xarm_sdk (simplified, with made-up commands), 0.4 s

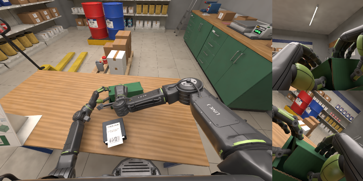R 517 104 920, 48 7 -88, 87 13 48, 50, tips 15 15 124, 21 79 126, 4 80 125, -12 79 121, -28 76 110. L 524 177 913, 51 -82 -27, -57 -9 -82, 31, tips 15 -25 124, 21 -70 125, 4 -73 125, -13 -72 122, -27 -67 109. Base. Head -1 48. Camera 101 0 1416, 67 -1 -74, -2 -100 0
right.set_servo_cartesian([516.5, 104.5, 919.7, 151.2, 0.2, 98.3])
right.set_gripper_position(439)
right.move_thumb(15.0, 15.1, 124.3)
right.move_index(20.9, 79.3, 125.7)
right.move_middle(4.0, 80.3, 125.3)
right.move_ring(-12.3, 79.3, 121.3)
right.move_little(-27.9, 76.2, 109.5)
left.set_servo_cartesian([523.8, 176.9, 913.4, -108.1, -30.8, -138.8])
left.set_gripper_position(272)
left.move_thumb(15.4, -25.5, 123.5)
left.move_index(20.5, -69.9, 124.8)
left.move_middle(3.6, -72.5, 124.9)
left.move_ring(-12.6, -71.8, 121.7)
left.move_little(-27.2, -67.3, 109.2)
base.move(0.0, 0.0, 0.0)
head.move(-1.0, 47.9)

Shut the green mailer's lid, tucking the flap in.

right.set_servo_cartesian([516.5, 103.0, 917.4, 152.3, 0.4, 99.8])
right.set_gripper_position(291)
right.move_thumb(16.1, 23.6, 123.3)
right.move_index(20.9, 75.9, 125.6)
right.move_middle(3.6, 78.0, 125.0)
right.move_ring(-12.3, 79.1, 121.2)
right.move_little(-27.9, 76.1, 109.5)
left.set_servo_cartesian([515.3, 222.7, 918.7, -109.8, -30.3, -138.0])
left.set_gripper_position(333)
left.move_thumb(15.6, -19.9, 124.2)
left.move_index(20.5, -73.5, 125.2)
left.move_middle(3.6, -73.6, 125.9)
left.move_ring(-12.6, -74.1, 121.7)
left.move_little(-27.2, -75.4, 109.2)
base.move(0.0, -0.1, 0.0)
